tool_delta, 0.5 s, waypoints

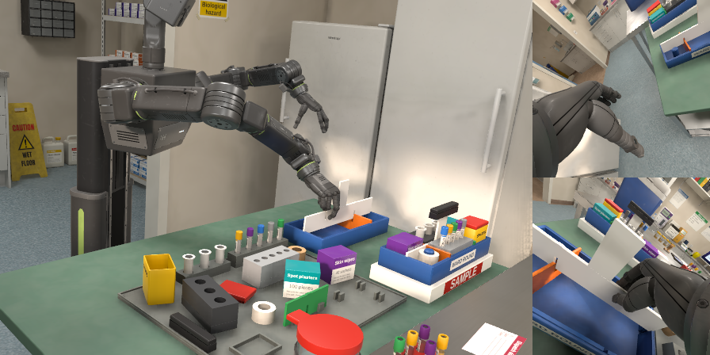R 216 480 1422, 19 98 -1, 70 -14 -70, 0, tips 13 33 103, 20 44 105, 5 44 106, -9 36 47, -18 36 43. L 176 323 1851, 0 100 0, -95 0 31, 81, tips 13 10 103, 18 -89 104, 3 -90 105, -11 -90 102, -24 -88 86. Base. Camera 552, 2 27 96, 100 -9 0

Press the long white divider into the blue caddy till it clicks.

R498498510500500500501t505537475i494476486m497478484r500499500l500500500 L500500500 B500500500
